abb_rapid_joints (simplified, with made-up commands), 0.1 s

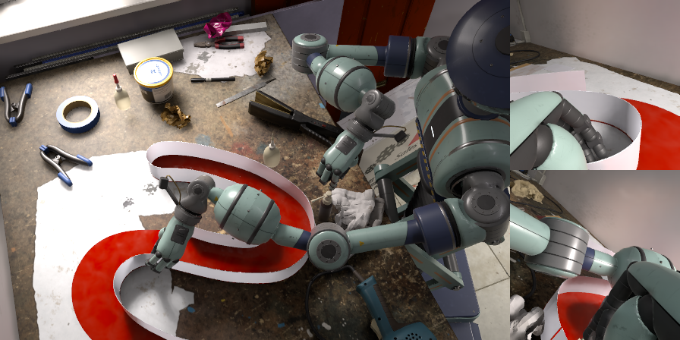R joints 86 13 -68 133 -128 92 -113, 367 104 1097, 18 16 -97, 69 68 25, 0, tips 21 44 80, 18 48 125, 6 43 75, -10 40 67. L joints 74 9 -51 48 2 -91 113, 801 240 998, 51 2 -86, -12 -99 -10, 11, tips 15 -33 124, 23 -60 125, 6 -60 125, -10 -41 65. Torso joints 383. Camera 566 769 2206, -1 -54 -84, -100 2 0
T_ROB_R: MoveAbsJ [85.7,12.9,-67.7,133.2,-128.3,92.4,-113.0], v10, fine, tool0;
T_ROB_R: g_MoveTo 0.0;
T_ROB_R: Set_thumb [21.4,44.3,80.3];
T_ROB_R: Set_index [17.7,47.6,124.5];
T_ROB_R: Set_middle [6.1,43.4,74.7];
T_ROB_R: Set_ring [-10.2,39.9,66.6];
T_ROB_L: MoveAbsJ [74.0,9.3,-50.7,48.1,2.4,-90.7,113.4], v10, fine, tool0;
T_ROB_L: g_MoveTo 11.5;
T_ROB_L: Set_thumb [15.1,-33.4,124.4];
T_ROB_L: Set_index [23.4,-60.0,125.2];
T_ROB_L: Set_middle [6.4,-59.7,125.0];
T_ROB_L: Set_ring [-9.7,-40.7,65.3];
Set_torso [383.0];

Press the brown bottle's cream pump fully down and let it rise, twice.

T_ROB_R: MoveAbsJ [85.6,13.0,-67.9,133.1,-128.6,92.1,-113.1], v20, fine, tool0;
T_ROB_R: Set_thumb [20.8,44.9,80.5];
T_ROB_R: Set_index [17.4,47.8,124.1];
T_ROB_R: Set_middle [6.1,43.4,74.6];
T_ROB_R: Set_ring [-10.2,39.9,66.5];
T_ROB_L: MoveAbsJ [73.7,9.3,-50.7,47.9,2.3,-90.3,114.0], v40, fine, tool0;
T_ROB_L: g_MoveTo 4.5;
T_ROB_L: Set_thumb [15.1,-37.4,124.4];
T_ROB_L: Set_index [23.4,-56.0,125.2];
T_ROB_L: Set_middle [6.4,-55.7,125.0];
T_ROB_L: Set_ring [-9.7,-40.8,66.5];
